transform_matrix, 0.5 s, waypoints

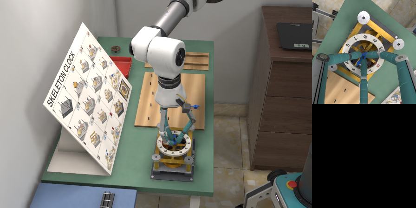R 606 79 74, -5 6 -100, 98 -17 -5, 8, tips 0 -12 199, 9 5 198, -8 4 198. Base. Camera 770 931 946, -10 -76 -65, -99 15 -2
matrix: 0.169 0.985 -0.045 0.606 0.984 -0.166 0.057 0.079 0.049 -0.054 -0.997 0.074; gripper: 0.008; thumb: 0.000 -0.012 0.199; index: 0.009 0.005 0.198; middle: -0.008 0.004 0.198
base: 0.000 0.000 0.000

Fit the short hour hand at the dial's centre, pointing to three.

matrix: 0.169 0.985 -0.045 0.606 0.984 -0.166 0.058 0.079 0.049 -0.054 -0.997 0.072; gripper: 0.000; thumb: 0.000 -0.009 0.198; index: 0.007 0.002 0.197; middle: -0.007 0.002 0.198
